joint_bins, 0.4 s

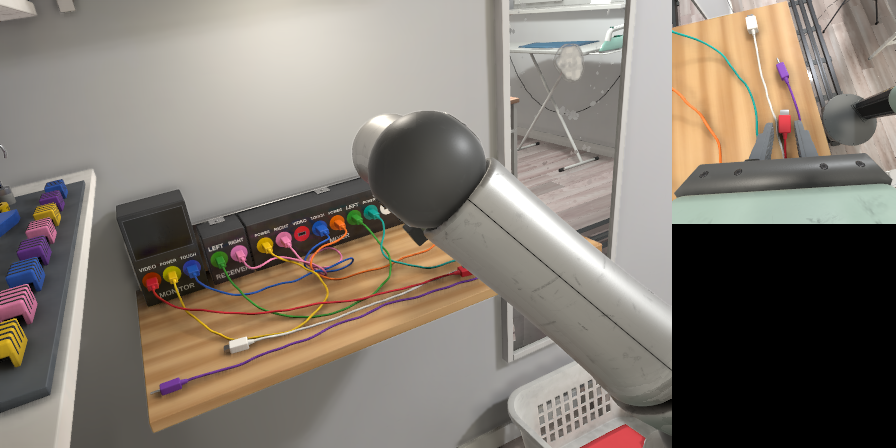R joints -43 42 -74 104 11 64 86, 468 -173 41, -23 -44 -86, -89 46 0, 29. Torso joints 459. Base. Camera -17 473 482, 72 -57 -40, -66 -73 -15

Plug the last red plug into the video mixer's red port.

133 132 130 128 133 130 134 58 128 128 128 128
